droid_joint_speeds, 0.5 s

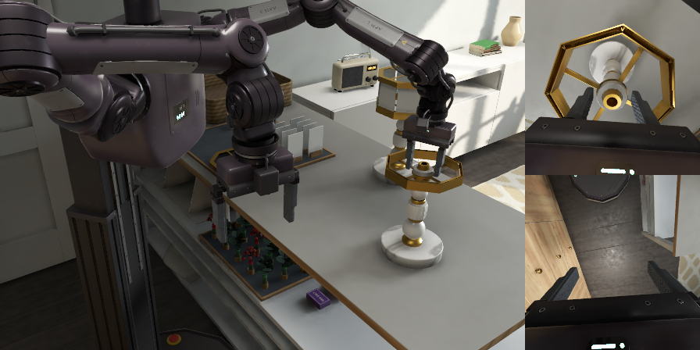R joints 159 55 -143 125 -78 33 -169, 383 -279 1120, 0 0 -100, 69 72 0, 110. L joints 111 20 -139 60 -62 37 -156, 631 256 991, 0 0 -100, -96 29 0, 59. Torso joints 766. Base. Camera 614 -946 1594, -27 83 -48, 95 31 -1

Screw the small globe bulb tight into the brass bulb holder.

[0.00, 0.00, 0.00, 0.00, 0.00, 0.00, 0.00, 0.00, 0.14, 0.05, 0.00, 0.08, -0.09, 0.04, -0.02, 0.46, 0.000, 0.000, 0.000, 0.000]
